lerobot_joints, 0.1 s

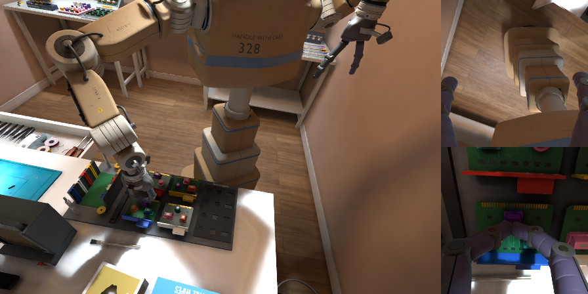R joints 56 68 -87 89 -60 -12 49, 299 -479 51, 0 0 -100, 53 85 0, 0, tips 0 -10 144, 0 2 143. L joints 143 19 -103 119 -69 46 -78, 280 147 438, 0 0 -100, 0 -100 0, 126, tips 0 75 146, 0 -74 147. Torso joints 568. Base. Camera 682 -431 689, -61 33 -72, 37 92 11
{"right_j1.pos": 56.1, "right_j2.pos": 67.7, "right_j3.pos": -86.8, "right_j4.pos": 88.8, "right_j5.pos": -60.4, "right_j6.pos": -11.6, "right_j7.pos": 49.2, "right_grip.pos": 0, "right_thumb_x.pos": 0.0, "right_thumb_y.pos": -9.8, "right_thumb_z.pos": 144.3, "right_index_x.pos": 0.0, "right_index_y.pos": 2.0, "right_index_z.pos": 143.0, "left_j1.pos": 143.3, "left_j2.pos": 19.3, "left_j3.pos": -103.2, "left_j4.pos": 118.6, "left_j5.pos": -68.6, "left_j6.pos": 45.8, "left_j7.pos": -77.8, "left_grip.pos": 100, "left_thumb_x.pos": 0.0, "left_thumb_y.pos": 74.6, "left_thumb_z.pos": 146.0, "left_index_x.pos": 0.0, "left_index_y.pos": -74.0, "left_index_z.pos": 146.6, "t1.pos": 568.0, "forward.pos": 0.0, "left.pos": 0.0, "turn_left.pos": 0.0}

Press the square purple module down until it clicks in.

{"right_j1.pos": 55.7, "right_j2.pos": 67.4, "right_j3.pos": -87.0, "right_j4.pos": 88.2, "right_j5.pos": -59.9, "right_j6.pos": -11.4, "right_j7.pos": 48.9, "right_grip.pos": 0, "right_thumb_x.pos": 0.0, "right_thumb_y.pos": 16.6, "right_thumb_z.pos": 130.7, "right_index_x.pos": 0.0, "right_index_y.pos": -28.5, "right_index_z.pos": 122.4, "left_j1.pos": 143.3, "left_j2.pos": 19.2, "left_j3.pos": -103.4, "left_j4.pos": 118.1, "left_j5.pos": -68.7, "left_j6.pos": 45.9, "left_j7.pos": -78.2, "left_grip.pos": 100, "left_thumb_x.pos": 0.0, "left_thumb_y.pos": 74.6, "left_thumb_z.pos": 146.0, "left_index_x.pos": 0.0, "left_index_y.pos": -74.0, "left_index_z.pos": 146.6, "t1.pos": 567.0, "forward.pos": 0.1, "left.pos": 0.0, "turn_left.pos": 0.0}
